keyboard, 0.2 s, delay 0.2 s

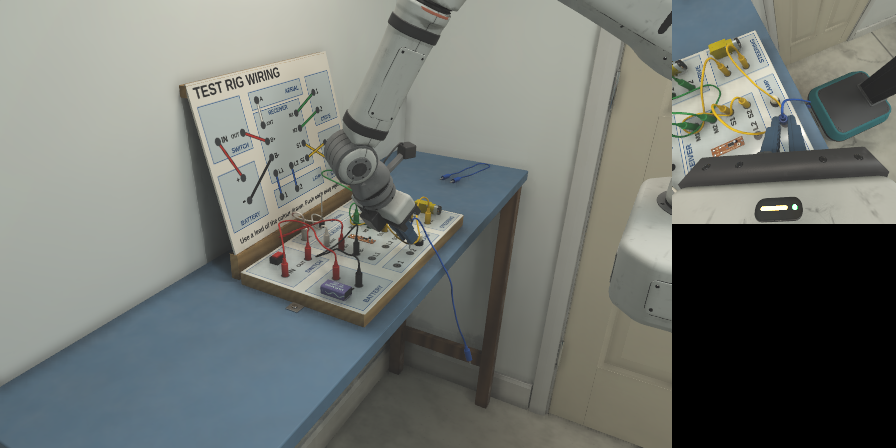R 130 458 928, 48 79 38, 62 0 -78, 10. Base. Camera 1346, 0 43 90, 100 0 0

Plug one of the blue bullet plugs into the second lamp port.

> x10
